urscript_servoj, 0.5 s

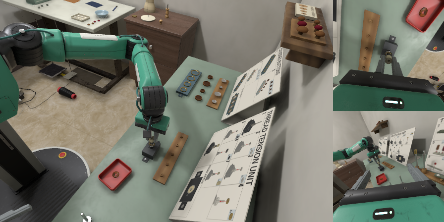R joints 43 47 -52 117 -74 24 -32, 551 -38 207, 30 95 -7, 94 -30 -17, 110. L joints 61 65 -61 110 -101 96 -29, 529 378 93, 0 0 -100, -94 -33 0, 20. Torso joints 537. Camera 795 40 695, -37 59 -72, 79 60 8
servoj([0.7510, 0.8146, -0.9055, 2.0498, -1.2965, 0.4122, -0.5581]) # right
rq_move(0) # right
servoj([1.0608, 1.1368, -1.0566, 1.9216, -1.7549, 1.6802, -0.5130]) # left
rq_move(210) # left
set_torso([0.537])

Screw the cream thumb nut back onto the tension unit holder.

servoj([1.0910, 1.1429, -1.0980, 1.9205, -1.7441, 1.6619, -1.6031]) # left
rq_move(254) # left
